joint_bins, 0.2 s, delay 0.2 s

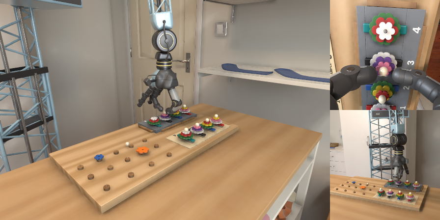R joints -3 71 3 103 -27 7 -122, 636 55 74, 0 0 -100, -89 46 0, 21, tips 0 -23 158, 30 124 158, 0 21 160, -30 123 158. Torso joints 881. Camera 895 -757 373, -28 90 -32, 95 30 -1

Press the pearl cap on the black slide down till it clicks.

125 127 126 132 128 124 130 35 128 128 128 128 128 128 128 128 128 128 128 128 128
